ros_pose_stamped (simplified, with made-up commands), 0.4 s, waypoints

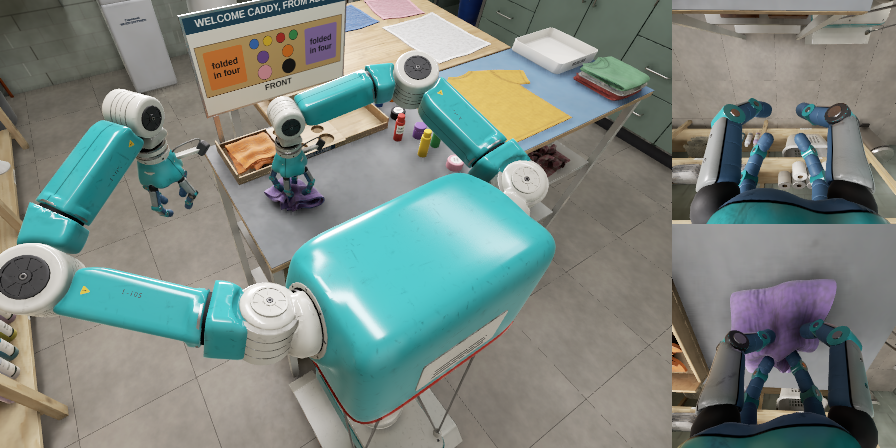R 425 50 52, 0 1 -100, -74 67 0, 19, tips 0 -22 124, 32 0 123, 0 11 125, -25 0 124. L 421 317 158, -1 -1 -100, -72 -70 1, 40, tips 0 27 123, 27 0 123, 0 -27 123, -27 0 123. Base. Camera -200 326 747, 52 -35 -78, -53 -85 2
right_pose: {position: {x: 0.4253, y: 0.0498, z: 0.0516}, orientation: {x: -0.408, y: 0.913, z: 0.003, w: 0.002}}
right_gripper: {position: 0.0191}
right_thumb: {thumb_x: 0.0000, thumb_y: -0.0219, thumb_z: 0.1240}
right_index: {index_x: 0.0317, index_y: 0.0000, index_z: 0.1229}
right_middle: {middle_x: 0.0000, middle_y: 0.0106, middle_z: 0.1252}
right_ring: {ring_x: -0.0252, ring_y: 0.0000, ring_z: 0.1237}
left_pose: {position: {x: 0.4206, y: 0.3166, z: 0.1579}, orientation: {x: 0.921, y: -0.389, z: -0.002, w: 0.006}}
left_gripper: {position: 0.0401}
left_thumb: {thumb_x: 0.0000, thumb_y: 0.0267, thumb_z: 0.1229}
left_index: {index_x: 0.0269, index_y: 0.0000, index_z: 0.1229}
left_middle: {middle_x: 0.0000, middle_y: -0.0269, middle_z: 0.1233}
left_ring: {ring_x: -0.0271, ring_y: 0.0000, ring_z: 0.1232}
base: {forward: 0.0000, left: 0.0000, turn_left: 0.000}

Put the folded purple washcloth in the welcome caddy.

right_pose: {position: {x: 0.4285, y: 0.0360, z: 0.0816}, orientation: {x: -0.411, y: 0.912, z: 0.002, w: 0.000}}
right_gripper: {position: 0.0004}
right_thumb: {thumb_x: 0.0000, thumb_y: -0.0120, thumb_z: 0.1200}
right_index: {index_x: 0.0206, index_y: 0.0000, index_z: 0.1199}
right_middle: {middle_x: 0.0000, middle_y: -0.0058, middle_z: 0.1165}
right_ring: {ring_x: -0.0122, ring_y: 0.0000, ring_z: 0.1192}
left_pose: {position: {x: 0.4207, y: 0.3162, z: 0.1580}, orientation: {x: 0.921, y: -0.389, z: -0.001, w: 0.008}}
left_gripper: {position: 0.0402}
left_thumb: {thumb_x: 0.0000, thumb_y: 0.0272, thumb_z: 0.1231}
left_index: {index_x: 0.0275, index_y: 0.0000, index_z: 0.1235}
left_middle: {middle_x: 0.0000, middle_y: -0.0265, middle_z: 0.1232}
left_ring: {ring_x: -0.0273, ring_y: 0.0000, ring_z: 0.1235}
base: {forward: -0.0003, left: 0.0000, turn_left: 0.000}
